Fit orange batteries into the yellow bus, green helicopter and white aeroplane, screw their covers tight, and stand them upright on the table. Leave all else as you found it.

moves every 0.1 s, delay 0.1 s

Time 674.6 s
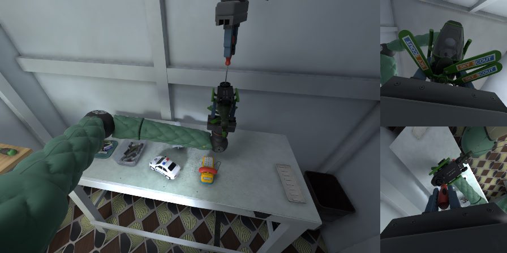C540 R533534377506600497464499407022e633478306 L533570372499400500401501516057e412594366 E509539

R499498501496441502500e505530521
R499499501497442501500
R498499501497442502500e501527519
R498499501496442502500
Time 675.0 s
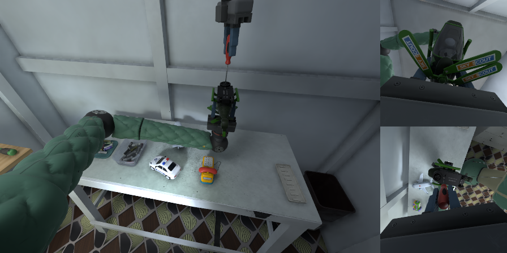C540 R533534378506600497548494413022e636489312 L533570372499400500401501516057e412594366 E509539

R498498500496442501500e498526519
R497499500496441502500e498525518
R496499500497442502500
R496499499497443502500e498526516
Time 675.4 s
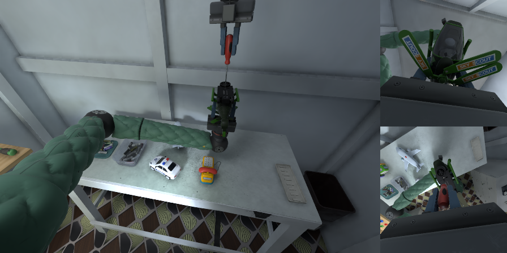C540 R532534379506600497598493481022e636498318 L533570372499400500401501516057e412594366 E509539

R497499498496441502500e496524515
R497499498497453501500
R498499498498471501500
R499498498500488500500
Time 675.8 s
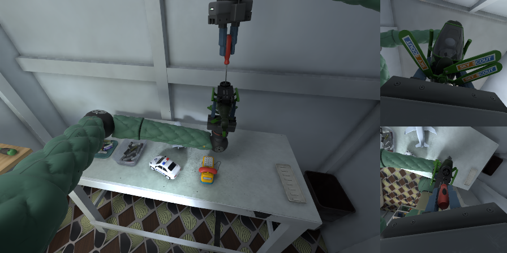C540 R531534379506600497588496547022e636505322 L533570372499400500401501516057e412594366 E509539

R500499498500496500500
R499498498
hold
hold
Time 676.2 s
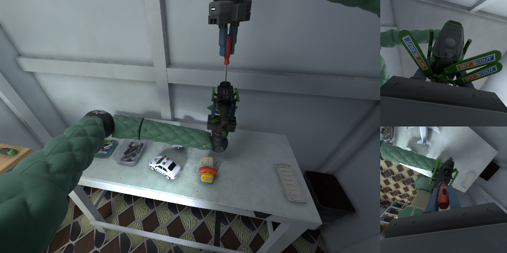C540 R531534379506600497587496550022e636506322 L533570372499400500401501516057e412594366 E509539

hold
R500504499501503500500
R500509498501510499500e500503502
R501507498502527499500e500496498
R502503499503545499500e499490496
